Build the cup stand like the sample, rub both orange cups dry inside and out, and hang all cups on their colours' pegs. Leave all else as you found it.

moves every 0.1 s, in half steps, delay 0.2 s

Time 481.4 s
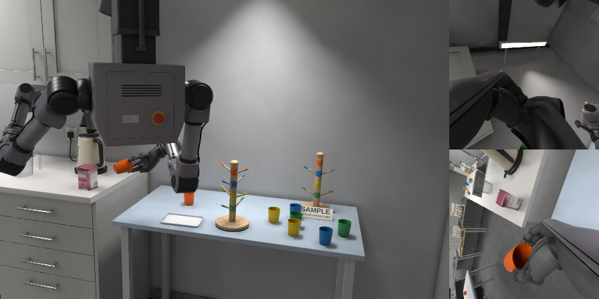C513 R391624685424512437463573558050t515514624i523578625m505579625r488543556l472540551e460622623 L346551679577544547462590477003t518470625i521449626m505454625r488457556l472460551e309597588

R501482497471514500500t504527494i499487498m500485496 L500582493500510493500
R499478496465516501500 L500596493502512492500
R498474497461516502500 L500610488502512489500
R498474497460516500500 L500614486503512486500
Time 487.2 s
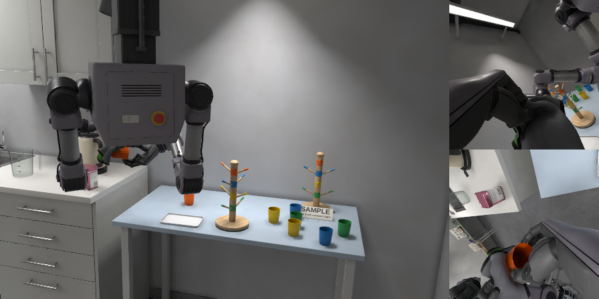C513 R389610683409479464474596509049t516514624i523578625m505579625r488543556l472540551e464623623 L381592681569568524436573477002t517470625i521450625m505455625r488457556l472460551e359616603

L500510500
Rt501526495i499487498m500485495 L500510500
L499510498
L499510498
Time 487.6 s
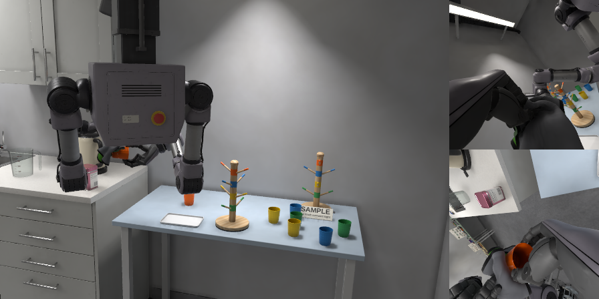C513 R389610683409479464474596509049t516514624i523578625m505579625r488543556l472540551e464623623 L381594681569568524436573477002t517470625i521450625m505455625r488457556l472460551e359617602

L500510500
R500500500 L500500500
hold
hold
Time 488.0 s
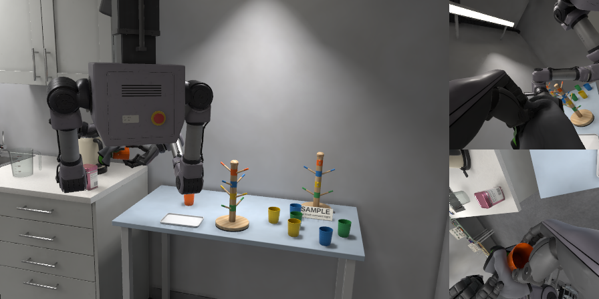C513 R389611683409479464474596509049t514514624i523578625m505580624r488543556l472540551e465623623 L381595681569568524436573477002t517470625i521450625m505455625r488457556l472460551e359617601

hold
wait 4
R500498500508500502500t504526495 L497500507492500498500
R498498501518500505500 L495498510482498495500
R498500501527500509500 L491498515472496490500
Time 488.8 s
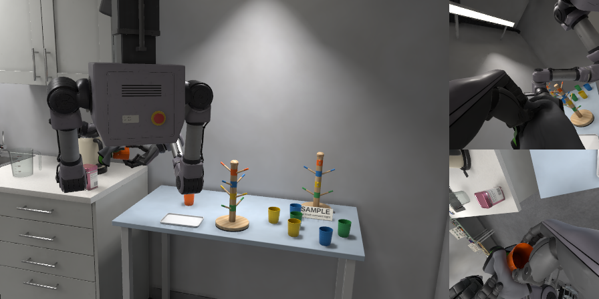C513 R389611683409479463474596511050t514514624i523578625m505580624r488543556l472540551e465623623 L381595681570568523436573476002t517470625i521450625m505455625r488457556l472460551e359617602

R498500501535500513500 L489502519464494485500
R500500500547502517500 L484506527455492482500
R499498503554504520500 L484510530449492481500
R500498500560504523500 L483516533440494477500
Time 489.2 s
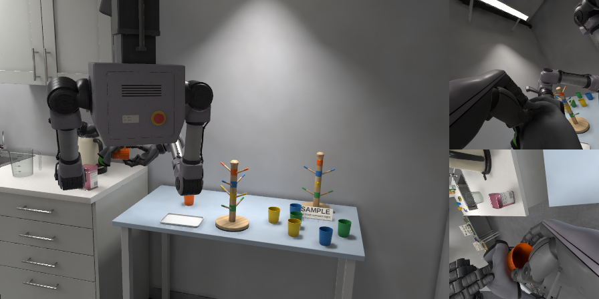C513 R389610683411481458466587534050t516514624i523578625m505579624r488543556l472540551e465623618 L378595685576565509445570456003t516470625i521450625m505455625r488457556l472460551e356615605

R500498500563506523500 L485524531437494477500
R500498500566506524500 L485528529434494476500
R500498500566506524500 L488534525435494478500
R502500499563506523500 L489536519437494477500
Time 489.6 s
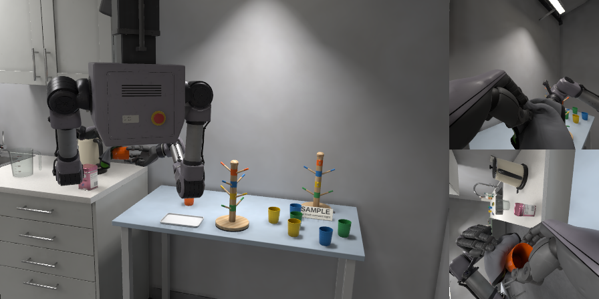C513 R389610683412486454455557569050t516514624i523578625m505579624r488543556l472540551e467624611 L375599690586550486458552426003t515470625i521450625m505454625r488457556l472460551e353612609

R502500499560506523500 L492538513440494477500
R502500499557506522500t501528494i499485497m500485497 L494538506441494479500
R500498500557506522500 L495536503442494480500
R500498500556504521500 L497534499445494481500
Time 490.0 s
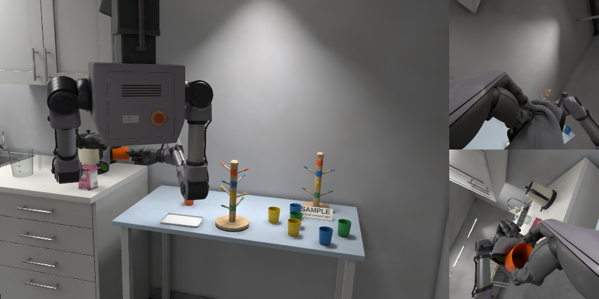C513 R389610683412493453452513587049t515514624i523578625m505579624r488543556l472540551e472624608 L374605693593524472467520408003t514470625i521451625m505454625r488457556l472460551e351611610

R500498500556504521500 L498536497445496481500
R500498500556506521500 L500536493444496479500
R500498500555506522500 L502534492446496480500
R500498500549504521500 L502530489452496481500
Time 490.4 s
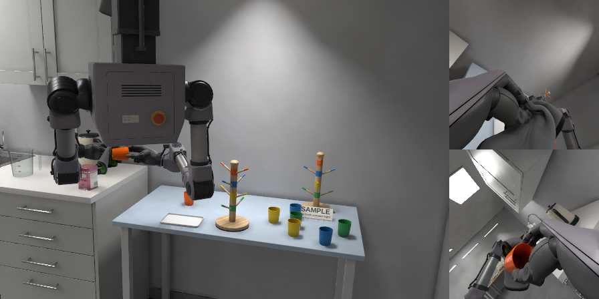C513 R389610683411498454456471585049t514513624i523577625m505579625r488543556l472540551e477624611 L373612693596499470471486405002t513470625i521451625m505454625r488457556l472460551e351612608

R501498502541504516500 L503524491459496484500
R500500500531504511500 L503516491469496489500
R500500500522502507500 L503510493481498493500
L502504496492500498500
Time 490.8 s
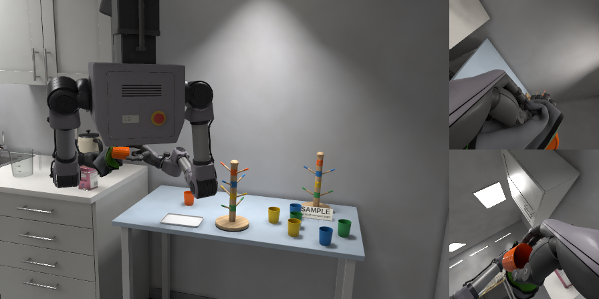C513 R389610683410501456464443573049t514513624i523577625m505579625r488543556l472540551e479623616 L373616691595479477470462413002t512470625i521451625m505453625r488457556l472460551e352614604

L502500499
L502498499500500500500t505475492
hold
hold
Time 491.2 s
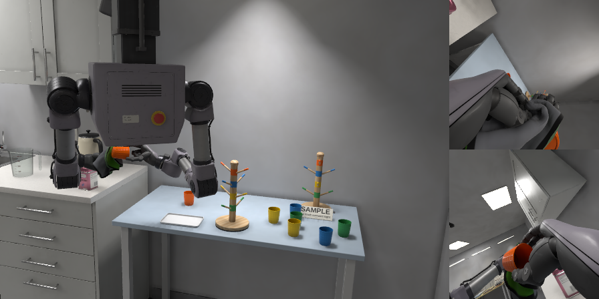C513 R389610683410502456465439571049t514513624i523577625m505579625r488543556l472540551e479623617 L373617691595477478470459414002t512470625i521451625m505453625r488457556l472460551e352615604

hold
hold
hold
hold
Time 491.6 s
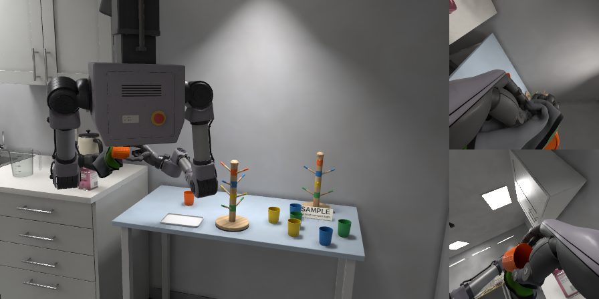C513 R389610683410502456465439571049t514513624i523577625m505579625r488543556l472540551e479623617 L374617691595477478470459414002t512470625i521451625m505453625r488457556l472460551e352615604

hold
hold
hold
hold
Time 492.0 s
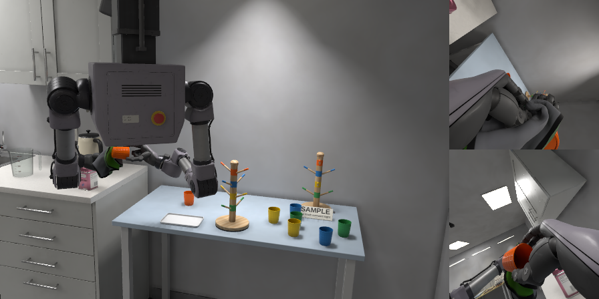C513 R389610683410502456465439571049t514513624i523577625m505579625r488543556l472540551e479623617 L373617691595477478470459414002t512470625i521451625m505453625r488457556l472460551e352615604

hold
hold
hold
hold
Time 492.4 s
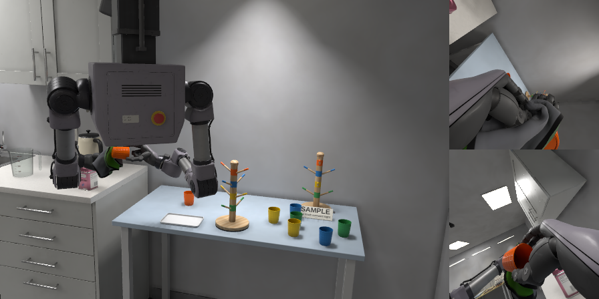C513 R389610683410502456465439571049t514513624i523577625m505579625r488543556l472540551e479623617 L373617691595477478470459414002t512470625i521451625m505453625r488457556l472460551e352615604

hold
R499500498504500502500 L504500499497500499500
R499500498509500503500 L507504500492500498500
R500500500515502505500 L511508498485498495500
R500500500520502506500 L511510495480498491500
R499500498528502510500 L508514490472498490500
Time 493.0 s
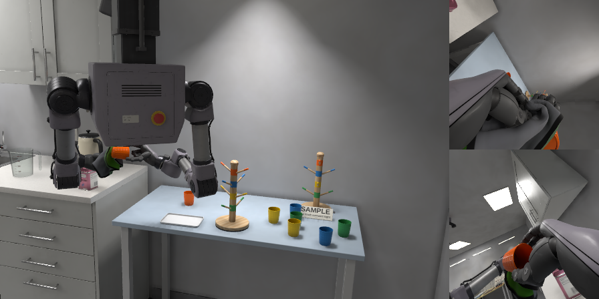C513 R389610683410502456466435568049t514513624i523577625m505579625r488543556l472540551e479623618 L374617691595475479469456416002t512470625i521451625m505453625r488457556l472460551e353615603

R498502501535504513500 L506516487465498487500
R498502501539504515500 L506516484462496486500
R499500498540504514500 L507514481461496485500
R499500498539502513500 L506512480461496485500
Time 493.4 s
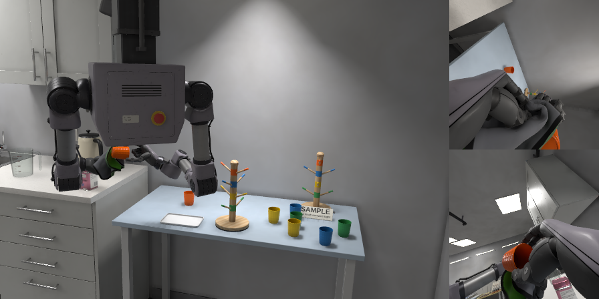C513 R389610683409503459473420554049t515513624i523577625m505579625r488543556l472540551e478623622 L375620689592464487466441426002t512470625i521451625m505453625r488457556l472460551e355617600

R499500498539502513500 L502510477461496485500
R500502500540504514500 L502510477462498486500
R499502498538504514500 L502508477462498486500
R499502498540504514500 L505506478460498486500
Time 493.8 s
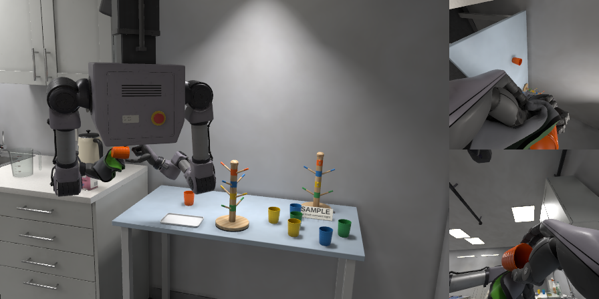C513 R389610683408505462483406530049t515514624i523577625m505579625r488543556l472540551e476622628 L376622685588452501461427443002t511469625i521451625m505453625r488457556l472460551e357619593

R499502498543502515500 L508504476460496486500
R499504498543502515500 L508504476460496486500
R499504498542504513500 L508502476459496484500
R501504497539504513500 L506502477462498486500
